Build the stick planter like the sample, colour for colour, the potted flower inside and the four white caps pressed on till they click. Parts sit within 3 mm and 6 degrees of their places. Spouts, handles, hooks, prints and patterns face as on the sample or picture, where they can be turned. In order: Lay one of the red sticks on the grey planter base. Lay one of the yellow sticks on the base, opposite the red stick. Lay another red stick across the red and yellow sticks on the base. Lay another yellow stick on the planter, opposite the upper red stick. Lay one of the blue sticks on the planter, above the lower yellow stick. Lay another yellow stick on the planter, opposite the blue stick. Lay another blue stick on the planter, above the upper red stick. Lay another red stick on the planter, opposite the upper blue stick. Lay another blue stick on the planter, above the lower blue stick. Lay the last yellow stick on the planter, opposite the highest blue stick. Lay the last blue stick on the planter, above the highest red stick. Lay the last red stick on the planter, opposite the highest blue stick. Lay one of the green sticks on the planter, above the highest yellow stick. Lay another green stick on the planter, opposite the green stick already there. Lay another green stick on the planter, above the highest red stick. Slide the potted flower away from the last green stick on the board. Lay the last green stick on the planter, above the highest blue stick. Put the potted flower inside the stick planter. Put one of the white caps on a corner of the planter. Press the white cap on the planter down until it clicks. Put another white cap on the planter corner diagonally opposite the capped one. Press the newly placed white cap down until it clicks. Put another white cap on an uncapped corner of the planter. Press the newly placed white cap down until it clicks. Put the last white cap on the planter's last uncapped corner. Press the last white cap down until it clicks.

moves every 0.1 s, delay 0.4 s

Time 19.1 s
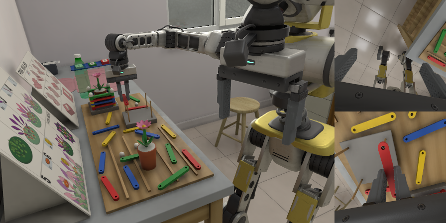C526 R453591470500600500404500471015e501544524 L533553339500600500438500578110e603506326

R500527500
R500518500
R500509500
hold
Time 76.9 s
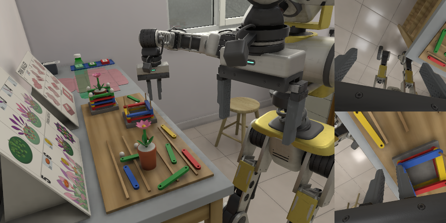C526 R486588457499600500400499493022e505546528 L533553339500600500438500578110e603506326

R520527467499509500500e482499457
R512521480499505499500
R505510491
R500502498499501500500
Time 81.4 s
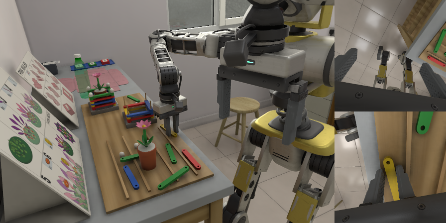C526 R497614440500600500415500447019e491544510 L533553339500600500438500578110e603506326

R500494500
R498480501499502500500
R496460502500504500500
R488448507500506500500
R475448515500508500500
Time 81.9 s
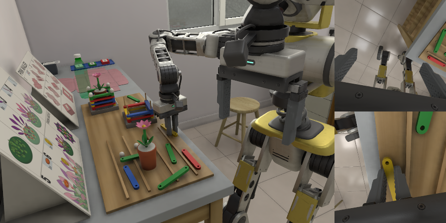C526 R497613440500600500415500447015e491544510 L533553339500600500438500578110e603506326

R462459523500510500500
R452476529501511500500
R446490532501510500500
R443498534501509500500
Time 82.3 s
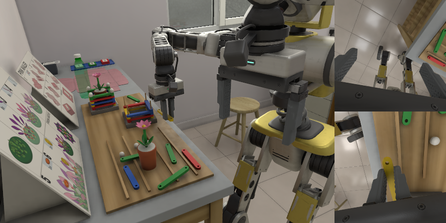C526 R494595442500600499412500453015e493542514 L533553339500600500438500578110e603506326

R448501531501507501500
R458502526500504501500
R472502517
R487502508
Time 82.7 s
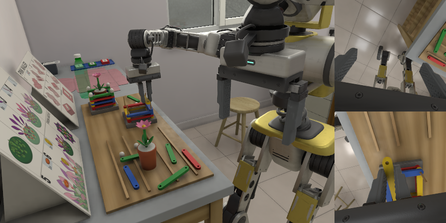C526 R473586455501600499406500466015e499543521 L533553339500600500438500578110e603506326

hold
hold
hold
hold
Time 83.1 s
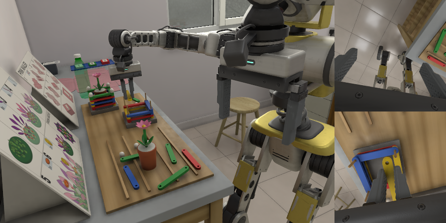C526 R458586465500600499404500471015e500544523 L533553339500600500438500578110e603506326

R494504498
R490507496
R493508497
R498507499
R500507500
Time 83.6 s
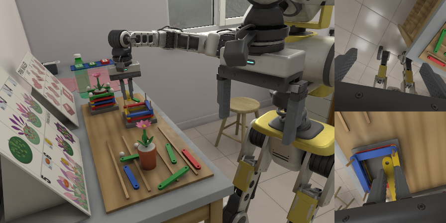C526 R458587465500600500404500471015e500544523 L533553339500600500438500578110e603506326

R500509500
R500516500
R500522500
R500522500
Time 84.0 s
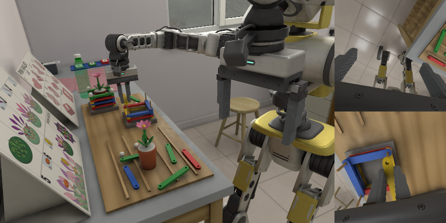C526 R455590464500600500404500471015e499544521 L533553339500600500438500578110e603506326

R500517500
R500509500
R500503500
hold
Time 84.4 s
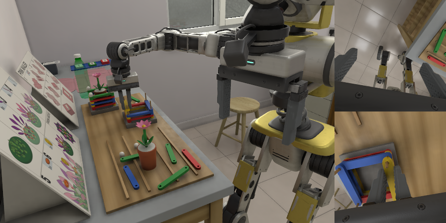C526 R455598464500600500404500471015e499545522 L533553339500600500438500578110e603506326

hold
R500500500500500500510
R500500500500500500507
hold
hold
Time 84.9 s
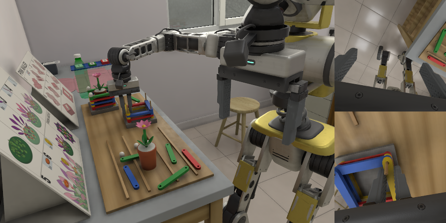C526 R455601464500600500404500471015e499546522 L533553339500600500438500578110e603506326

R500492499
R500476497501500500500
R502463488501499500500
R506459473502498501500
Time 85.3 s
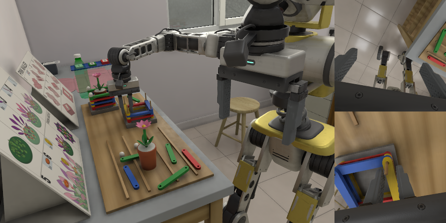C526 R455601464500600500404500471022e499546522 L533553339500600500438500578110e603506326

R508464459503498501500
R510474448503498501500e477482460
R511483443503497501500e478479453
R512489442503497501500
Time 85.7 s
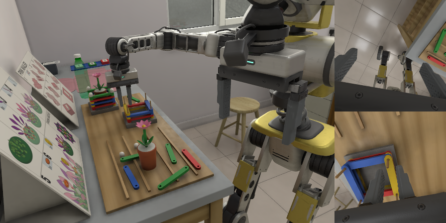C526 R456590461500600501405500470022e497544520 L533553339500600500438500578110e603506326

R512492441503497501500
R512492441503497501500
R512492441503497502500
R512492441503497502500
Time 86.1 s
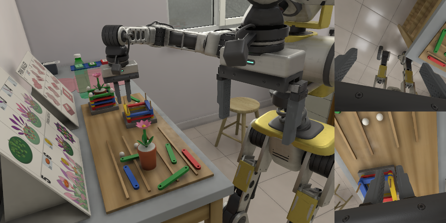C526 R459579438498600506406500466022e488537504 L533553339500600500438500578110e603506326

R512495441503496502500
R512500441503496502500
R511513446503497502500
R508531455503497502500
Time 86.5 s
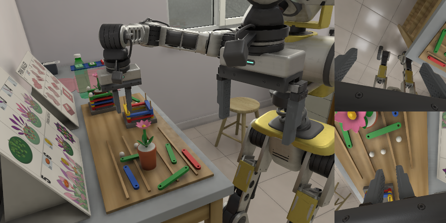C526 R464576412496599511407500462022e482531479 L533553339500600500438500578110e603506326

R505547467
R503556480501498501500
R502554490
R501545495
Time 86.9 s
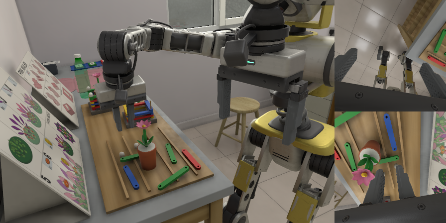C526 R468578388493598516409500458022e484530453 L533553339500600500438500578110e603506326

R500529498
R500513500
hold
hold
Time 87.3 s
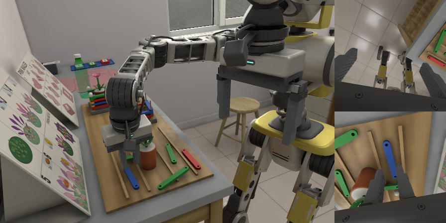C526 R469601380492598518410500456022e487540441 L533553339500600500438500578110e603506326

hold
R499508500e501499497
R499516500e501503497
R500517500e500508499
R501512500
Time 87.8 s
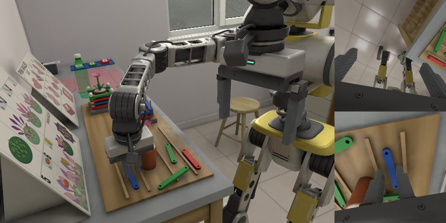C526 R470606380491598518410500456022e487544441 L533553339500600500438500578110e603506326

R501507501
R500503500
hold
hold
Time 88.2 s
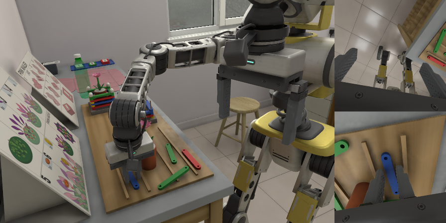C526 R469611380491598518410500456022e487545440 L533553339500600500438500578110e603506326

R500500500500500500490
hold
hold
hold
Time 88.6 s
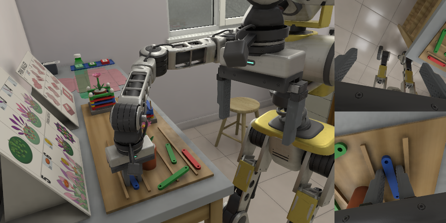C526 R469613380491598518410500456022e487546440 L533553339500600500438500578110e603506326

R500499500
R500496500
R500489500
R499470501
R499450503
R499439509
